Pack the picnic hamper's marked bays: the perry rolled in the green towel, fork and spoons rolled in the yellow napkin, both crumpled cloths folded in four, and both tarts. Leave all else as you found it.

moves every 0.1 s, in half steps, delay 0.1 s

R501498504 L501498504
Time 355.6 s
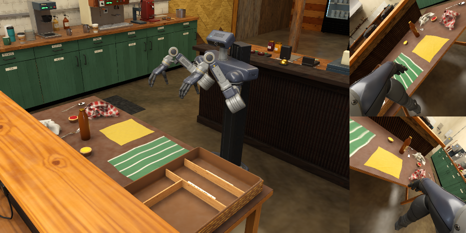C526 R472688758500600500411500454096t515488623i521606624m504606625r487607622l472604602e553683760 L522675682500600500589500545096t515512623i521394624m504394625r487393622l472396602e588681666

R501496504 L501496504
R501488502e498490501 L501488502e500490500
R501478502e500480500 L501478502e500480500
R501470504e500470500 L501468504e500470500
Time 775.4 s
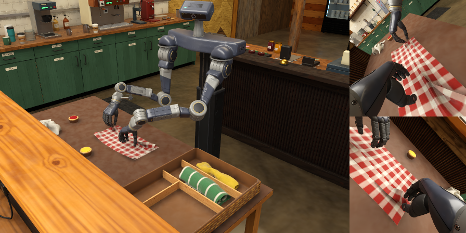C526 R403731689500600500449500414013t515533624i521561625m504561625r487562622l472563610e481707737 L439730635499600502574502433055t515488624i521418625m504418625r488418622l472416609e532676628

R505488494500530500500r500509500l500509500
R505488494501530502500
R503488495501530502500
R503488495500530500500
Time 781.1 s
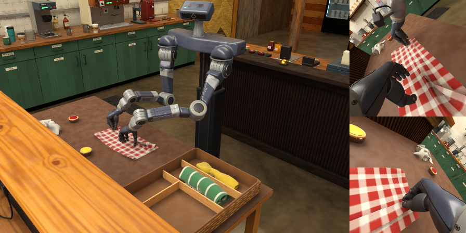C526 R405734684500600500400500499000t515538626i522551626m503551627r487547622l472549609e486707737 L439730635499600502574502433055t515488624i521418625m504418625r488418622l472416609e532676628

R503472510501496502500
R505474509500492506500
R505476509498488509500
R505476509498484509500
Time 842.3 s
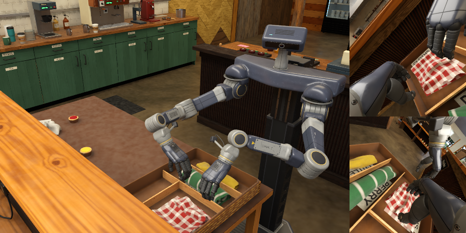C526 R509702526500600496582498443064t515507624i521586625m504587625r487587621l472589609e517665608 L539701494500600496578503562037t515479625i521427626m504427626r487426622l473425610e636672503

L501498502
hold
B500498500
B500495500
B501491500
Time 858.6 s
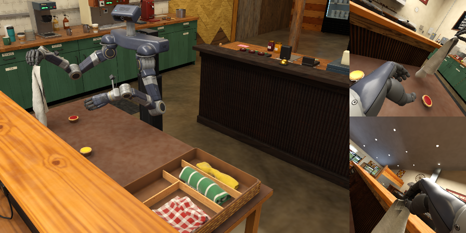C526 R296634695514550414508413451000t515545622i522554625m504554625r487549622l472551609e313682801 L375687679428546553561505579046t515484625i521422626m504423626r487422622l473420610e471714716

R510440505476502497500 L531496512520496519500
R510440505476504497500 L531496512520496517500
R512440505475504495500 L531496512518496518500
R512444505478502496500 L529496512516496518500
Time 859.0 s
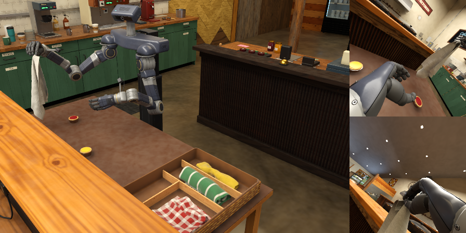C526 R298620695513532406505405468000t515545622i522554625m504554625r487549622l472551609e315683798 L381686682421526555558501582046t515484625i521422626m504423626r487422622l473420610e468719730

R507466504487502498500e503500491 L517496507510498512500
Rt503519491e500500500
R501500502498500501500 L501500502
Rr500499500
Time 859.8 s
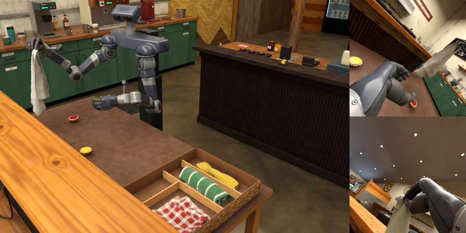C526 R298614696513524404503403476000t514547621i520553625m503554625r487548622l472551609e316684795 L384685683419517556557500582046t515484625i521422626m504423626r487422622l473420610e464721737

Ri500486494
hold
hold
hold
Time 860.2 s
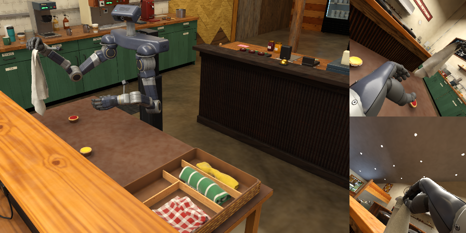C526 R299614695513524404503403476000t514547621i522552625m503554625r487548622l472550609e316684795 L384685683419518556557500582046t515484625i521422626m504423626r487422622l473420610e464721737

B500501500
B499505500
B497513500
B495521500
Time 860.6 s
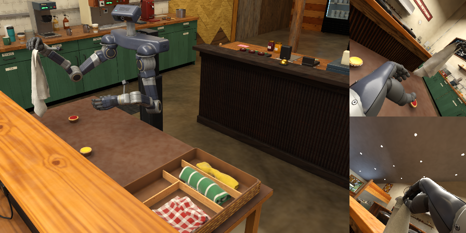C526 R299614695513524404503403476000t514547621i522552625m503554625r487548622l472550609e317684795 L385685683419518556557500582046t515484625i521422626m504423626r487422622l473420610e464721737

B494529500
B493536500
B491542500
B490548500
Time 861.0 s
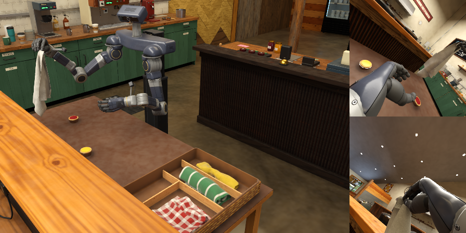C526 R312614687513524404503403476000t514547621i522552625m503554625r487548622l472550609e327684788 L397685675419518556557500582046t515484625i521422626m504423626r487422622l473420610e475721730

B489553500
B488557500
B486561501
B486564501
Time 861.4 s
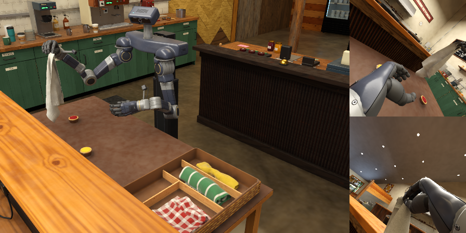C526 R333614674513524404503403476000t514547621i522552625m503554625r487548622l472550609e347684775 L418685661419518556557500582046t515484625i521422626m504423626r487422622l473420610e495721717

B486566500
B486567500
B486567500
B486566500
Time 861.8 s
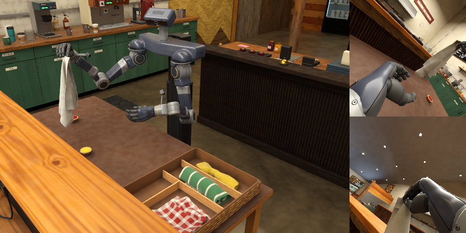C526 R359614657513524404503403476000t514547621i522552625m503554625r487548622l472550609e373684759 L445685645419518556556500583046t515484625i521422626m504423626r487422622l473420610e521721701

B486564500
B487561501
B488558501
B489553500
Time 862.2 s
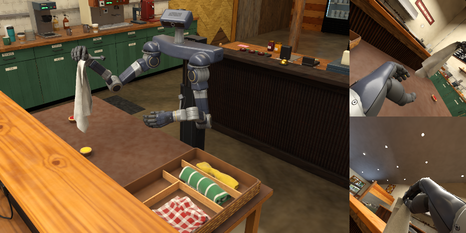C526 R384614641513524404503403476000t514547621i522552625m503554625r487548622l472550609e398684743 L470685629419517555556500583046t515484625i521422626m504423626r487422622l473420610e546721686

B490548500
B491542500
B492535500
B494528500
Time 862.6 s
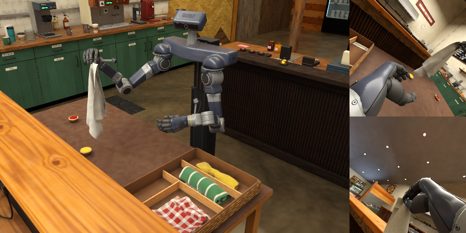C526 R402614630513524404503403476000t514547621i522552625m503554625r487548622l472550609e417684731 L487685618419517555556500583046t515484625i521422626m504423626r487422622l473420610e565721673

B496521500
B497513500
B498506500
hold
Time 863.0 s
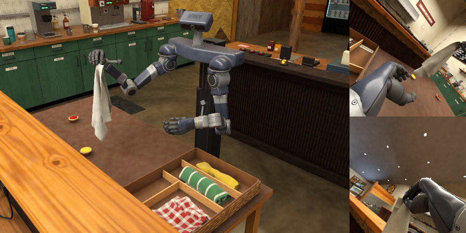C526 R409614625513524404503403476000t514547621i522552625m503554625r487548622l472550609e426684726 L495686613419517555556500583046t515484625i521422626m504423626r487422622l473420610e574721668

hold
hold
hold
hold
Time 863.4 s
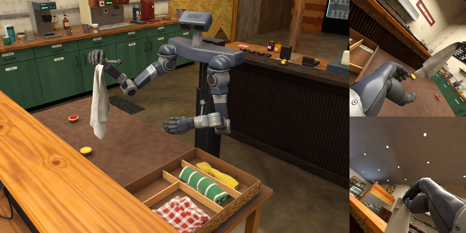C526 R408614626513524404503403476000t514547621i522552625m503554625r487548622l472550609e426684726 L494685614419518555556500583046t515484625i521422626m504423626r487422622l473420610e574721668

hold
hold
R519492521498500499500
R539486540496502499500
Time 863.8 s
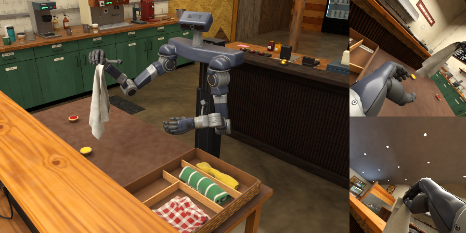C526 R409614626513524404503403476000t514547621i522552625m503554625r487548622l472550609e426684726 L494685614419518555556500583046t515484625i521422626m504423626r487422622l473420610e574721668

R549482546494502500500
R549480546494502500500
R547482544494502500500e502514529
R546484542494500500500e502512529
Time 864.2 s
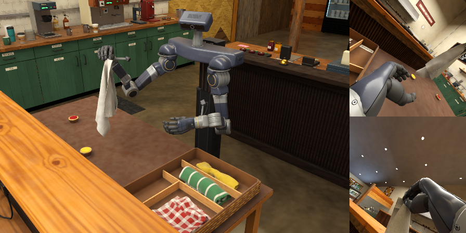C526 R419610636511520403502402481000t514547621i522552625m503554625r487548622l472550609e427688732 L494685614419518555556500583046t515484625i521422626m504423626r487422622l473420610e574721668

R546484542494500500500
R547482544494502500500
R549482544494502500500
R548482542494500500500
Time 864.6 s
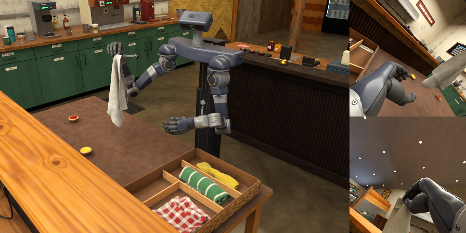C526 R429606646510515402502401485000t514547621i522552625m503554625r487548622l472550609e428691738 L494685614419518555556500583046t515484625i521422626m504423626r487422622l473420610e574721668

R546484542494500500500
R544484541496500499500
R528490525
R511496509e495498506
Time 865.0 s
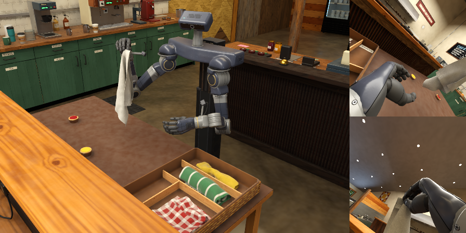C526 R439603654510511401501401489000t514547621i522552625m503554625r487548622l472550609e429693741 L494685614419518555556500583046t515484625i521422626m504423626r487422622l473420610e574721668

Re495498506
hold
R502498501498500501500
hold
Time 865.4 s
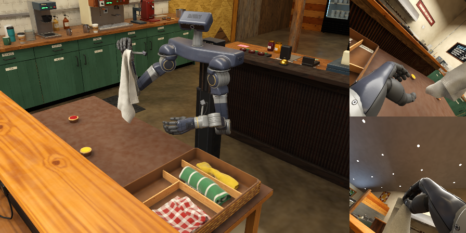C526 R439603654510511401501401489000t514547621i522552625m503554625r487548622l472550609e428693742 L494685614419518555556500583046t515484625i521422626m504423626r487422622l473420610e574721668

hold
hold
hold
hold
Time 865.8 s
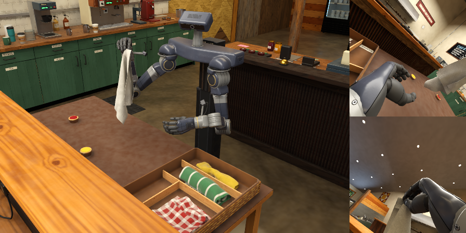C526 R439603654510510401501401490000t514547621i522552625m503554625r487548622l472550609e428693742 L494685614419518555556500583046t515484625i521422626m504423626r487422622l473420610e574721668

hold
hold
hold
hold
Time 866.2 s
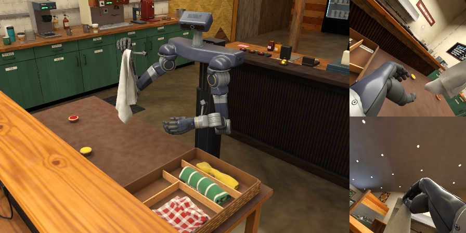C526 R439603654510510401501401490000t514547621i522552625m503554625r487548622l472550609e428693741 L494685614419518555556500583046t515484625i521422626m504423626r487422622l473420610e574721668

hold
hold
hold
hold
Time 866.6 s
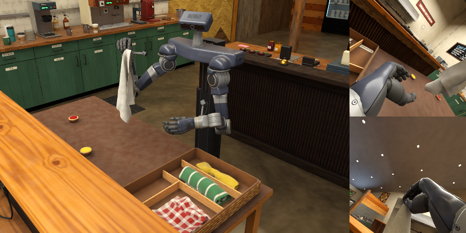C526 R439603654510510401501401490000t514547621i522552625m503554625r487548622l472550609e428693742 L494685614419518555556500583046t515484625i521422626m504423626r487422622l473420610e574721668

hold
hold
hold
hold
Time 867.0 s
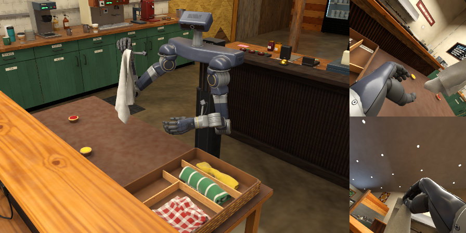C526 R439603654510510401501401490000t514547621i522552625m503554625r487548622l472550609e428693741 L494685614419518555556500583046t515484625i521422626m504423626r487422622l473420610e574721668

hold
hold
hold
hold
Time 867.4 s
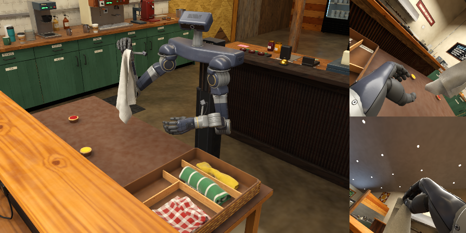C526 R439603654510510401501401490000t514547621i522552625m503554625r487548622l472550609e428693741 L494685614419518555556500583046t515484625i521422626m504423626r487422622l473420610e574721668

hold
hold
hold
hold
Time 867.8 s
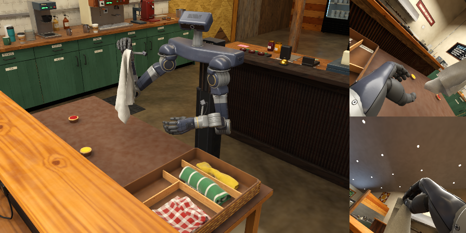C526 R439603654510510401501401490000t514547621i522552625m503554625r487548622l472550609e428693741 L494685614419518555556500583046t515484625i521422626m504423626r487422622l473420610e574721668

hold
hold
hold
hold
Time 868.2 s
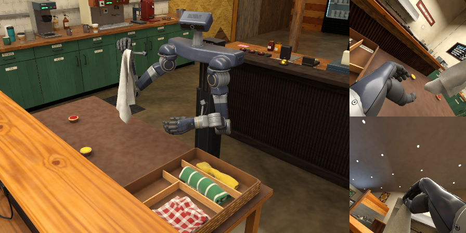C526 R439603654510510401501401490000t514547621i522552625m503554625r487548622l472550609e428693741 L494685614419518555556500583046t515484625i521422626m504423626r487422622l473420610e574721668

hold
hold
hold
hold
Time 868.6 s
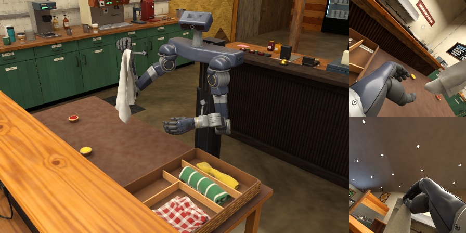C526 R439603654510510401501401490000t514547621i522552625m503554625r487548622l472550609e428693741 L494685614419518555556500583046t515484625i521422626m504423626r487422622l473420610e574721668

hold
hold
hold
hold
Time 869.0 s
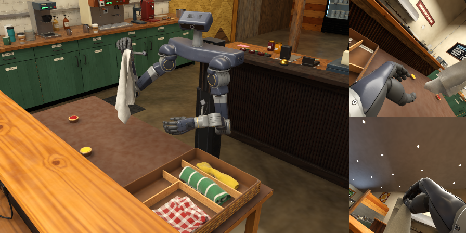C526 R439603654510510401501401490000t514547621i522552625m503554625r487548622l472550609e428693741 L494685614419518555556500583046t515484625i521422626m504423626r487422622l473420610e574721668

hold
hold
hold
hold
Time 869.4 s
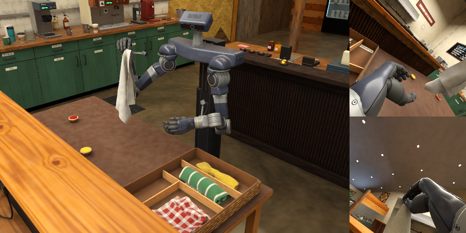C526 R439603654510510401501401490000t514547621i522552625m503554625r487548622l472550609e428693741 L494685614419518555556500583046t515484625i521422626m504423626r487422622l473420610e574721668

hold
hold
hold
hold
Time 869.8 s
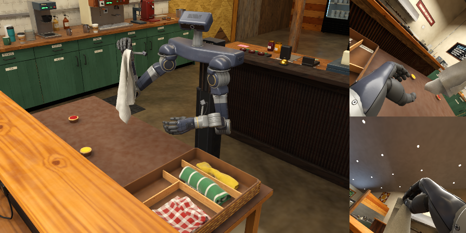C526 R439603654510510401501401490000t514547621i522552625m503554625r487548622l472550609e428693741 L494685614419518555556500583046t515484625i521422626m504423626r487422622l473420610e574721668

hold
L492500500512506498500t500497500i500501500m500501500r500504500l500504500
L481500499525510494500t500491499i500504499m500503499
L477500501529512493500t500497500i500504500m500503500l500501500
L477500501530512495500t500493499i500504500m500503500l500501500
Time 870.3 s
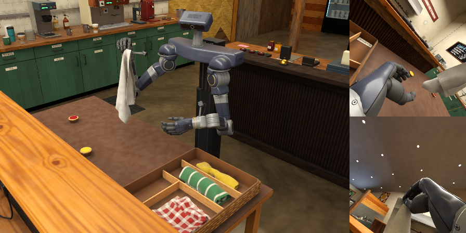C526 R439603654510510401501401490000t514547621i522552625m503554625r487548622l472550609e428693742 L491685614423511563562486578038t515478624i521425625m504425625r487425622l473423610e577720661

L479500500530512495500t500502500i500501500m500501500
L480500502530512495500
L478500503530512495500
L477502501530512495500
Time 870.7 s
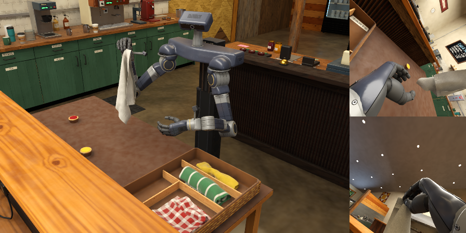C526 R439603654510510401501401490000t514547621i522552625m503554625r487548622l472550609e428693741 L486685614429500570567469568038t515479624i521427625m504426625r487425622l473424610e579718654

L477502501530512495500
L478500503529512493500
L478500503529512493500
L480500502528512496500
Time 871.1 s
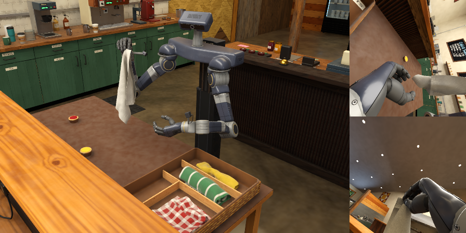C526 R439603654510510401501401490000t514547621i522552625m503554625r487548622l472550609e428693742 L481685614436485575571452551038t515480624i521426625m504426625r487425622l473424610e578715646

L480502502528512496500e495486468
L478502503530512495500
L478500503530512495500
L478500504529512493500
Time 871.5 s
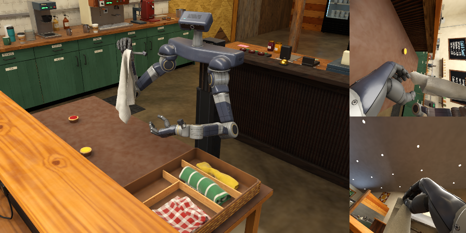C526 R439603654510510401501401490000t514547621i522552625m503554625r487548622l472550609e428693741 L476685614443468576573438529039t515480624i521426625m504426625r487425622l473424610e576711638

L478502503529512493500
L476502505530512495500
L474500512530512495500
L470500519530512495500
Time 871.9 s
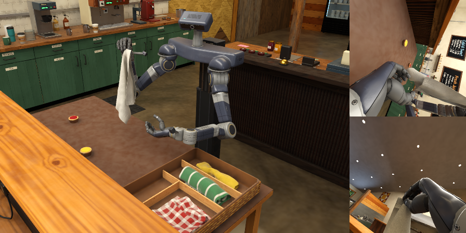C526 R439603654510510401501401490000t514547621i522552625m503554625r487548622l472550609e428693741 L471685615448455572572431509039t515480624i521426625m504426625r487425622l473424610e573710635

L469498522528512496500
L469498522527512494500
L468500520529512493500
L468500520530512495500
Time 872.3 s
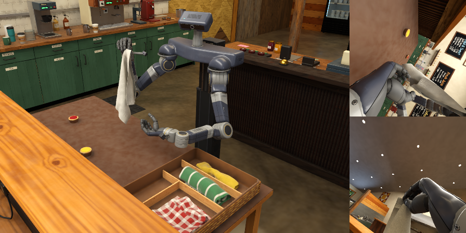C526 R439603654510510401501401490000t514547621i522552625m503554625r487548622l472550609e428693741 L464684619452441566569429487039t515480624i521426625m504426625r487425622l473424610e567709633

L471498521530512495500
L471498521529512493500e477494492
L469500522529512493500e477494492
L470500524530512495500e472496498
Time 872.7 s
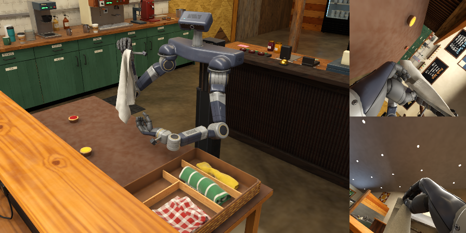C526 R439603654510510401501401490000t514547621i522552625m503554625r487548622l472550609e428693741 L457683623455429555564432464039t515480624i521426625m504426625r487425622l473424610e562708632

L470498524530512495500
L470498524526510496500
L464494532516506497500
L458492542
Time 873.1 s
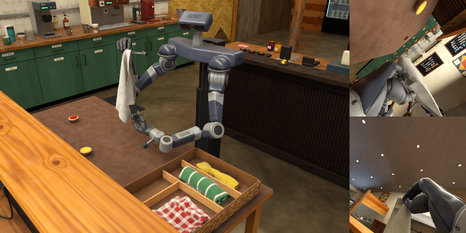C526 R439603654510510401501401490000t514547621i522552625m503554625r487548622l472550609e428693742 L449683628457420542558440445039t515480624i521426625m504426625r487425622l473424610e556708632

L458490548
L461490545
L477494526
L494498508
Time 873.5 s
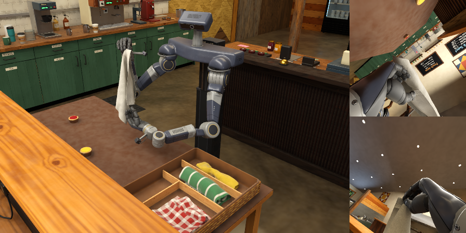C526 R439603654510510401501401490000t514547621i522552625m503554625r487548622l472550609e428693742 L440681637457420542557440444039t515480624i521426625m504426625r487425622l473424610e550708634

hold
hold
L502498501
hold
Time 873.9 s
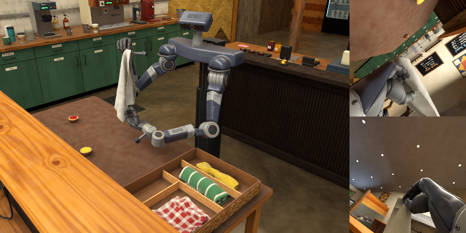C526 R439603654510510401501401490000t514547621i522552625m503554625r487548622l472550609e428693742 L439681637457420542557440444039t515480624i521426625m504426625r487425622l473424610e549708634

hold
hold
hold
hold
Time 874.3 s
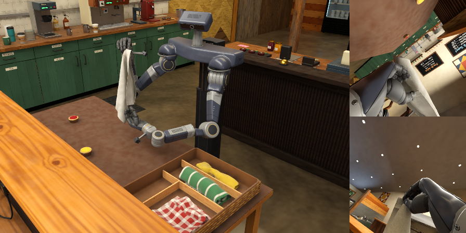C526 R439603654510510401501401490000t514547621i522552625m503554625r487548622l472550609e428693742 L439681637457420542557440444039t515480624i521426625m504426625r487425622l473424610e549708634

hold
hold
hold
hold
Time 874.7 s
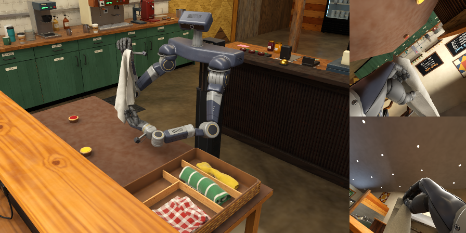C526 R439603654510510401501401490000t514547621i522552625m503554625r487548622l472550609e428693742 L439681637457420542557440444039t515480624i521426625m504426625r487425622l473424610e549708634

hold
hold
hold
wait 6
L506472500t500497500i500503500m500504500r500504500l500502500
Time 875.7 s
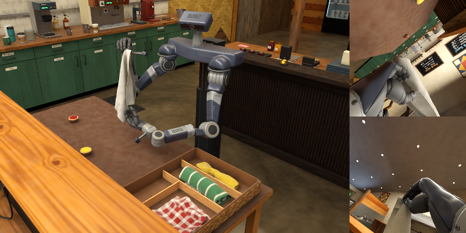C526 R439603654510510401501401490000t514547621i522552625m503554625r487548622l472550609e428693742 L439681637457420542557440444039t515480624i521426625m504426625r487425622l473424610e549708634

L508448500i500501500m500501500r500506500l500506500e506490484
R502498501 L506446500t501488498i500506499m500503499
L502458501t500498500i500501500m500501500r500503500
L502476501t501490498i500505499m500504499r500503500l500503500
